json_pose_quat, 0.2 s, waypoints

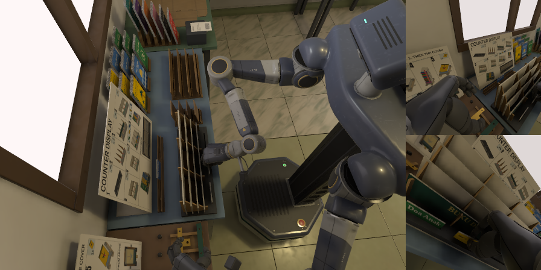R 449 -5 826, 19 -10 -98, 97 -10 20, 0, tips 15 40 124, 17 53 125, 6 44 69, -9 40 61, -20 38 56. L 531 308 1002, -13 -55 -83, -93 34 -9, 57, tips 15 -11 124, 24 -82 125, 6 -83 125, -10 -40 66, -22 -39 60. Base. Camera 499 375 1750, -4 -49 -87, -99 10 -1
{"right": {"position": [0.449, -0.005, 0.826], "rotation": [0.102, 0.740, 0.664, 0.037], "gripper": 0.000, "thumb": [0.015, 0.040, 0.124], "index": [0.017, 0.053, 0.125], "middle": [0.006, 0.044, 0.069], "ring": [-0.009, 0.040, 0.061], "little": [-0.020, 0.038, 0.056]}, "left": {"position": [0.531, 0.308, 1.002], "rotation": [0.216, 0.536, -0.791, 0.201], "gripper": 0.057, "thumb": [0.015, -0.011, 0.124], "index": [0.024, -0.082, 0.125], "middle": [0.006, -0.083, 0.125], "ring": [-0.010, -0.040, 0.066], "little": [-0.022, -0.039, 0.060]}, "base": [0.000, 0.000, 0.000]}

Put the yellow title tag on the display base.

{"right": {"position": [0.450, -0.007, 0.820], "rotation": [0.085, 0.741, 0.664, 0.056], "thumb": [0.016, 0.050, 0.120], "index": [0.018, 0.043, 0.122], "ring": [-0.010, 0.040, 0.060], "little": [-0.019, 0.038, 0.057]}, "left": {"little": [-0.021, -0.039, 0.060]}}
